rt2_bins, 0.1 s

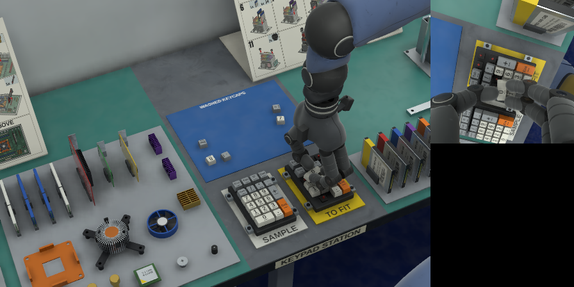R 615 -2 905, 2 0 -100, -94 -34 -1, 10, tips 0 -17 159, 15 15 160, -15 15 160. Camera -237 438 1964, 67 -19 -72, -31 -95 -3

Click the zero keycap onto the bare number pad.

0 120 127 126 128 128 116 255 128 128 128 128 128 128 128 128 128
